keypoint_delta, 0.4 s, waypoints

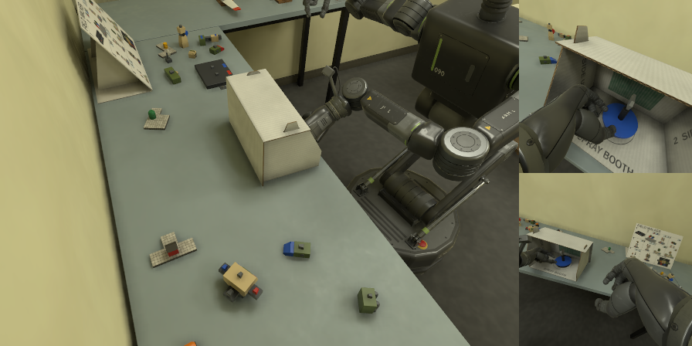R 182 462 1110, -3 89 -45, -94 -18 -28, 19, tips 15 23 125, 15 71 126, 6 43 74, -10 40 66, -21 39 60. L 80 657 748, -70 64 31, 41 0 91, 19, tips 15 -24 125, 15 -71 126, 6 -44 74, -10 -40 66, -22 -39 59. Base. Camera 714, 0 74 67, 100 0 0

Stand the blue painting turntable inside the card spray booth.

R500500500504501502496499500t500500500i500500500r500500500l500500500 L576465513499500496503500504t499501500i500500500m500500500r500500500l500500500 B500500500
